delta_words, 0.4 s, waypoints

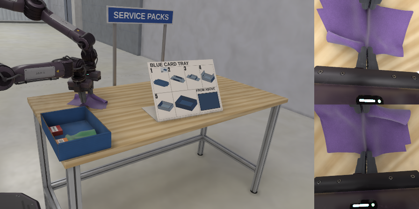R -357 492 1229, 6 97 25, 99 -2 -15, 2. L -344 475 1321, 0 100 0, -98 0 19, 2. Base. Camera 533, 2 37 93, 100 -7 0

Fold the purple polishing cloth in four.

R down 1 away 2 close 2 L right 0 tipaway 0 close 2 B500500500
